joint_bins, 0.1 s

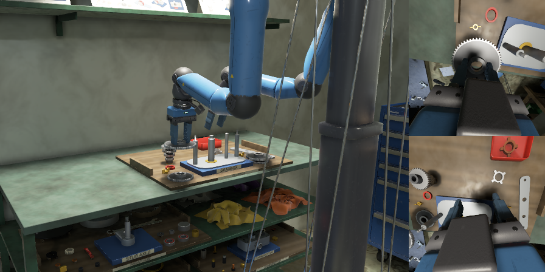R joints -21 13 87 -2 -80 7, 560 -36 161, 33 9 -94, 25 -97 -1, 70. L joints 0 -6 111 0 -99 0, 418 217 155, 10 0 -99, 0 -100 0, 42. Torso joints 833. Base. Camera -764 936 483, 80 -56 -22, -57 -82 1

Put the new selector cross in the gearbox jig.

139 128 116 141 149 101 191 128 128 128 128 128 128 86 128 128 128 128
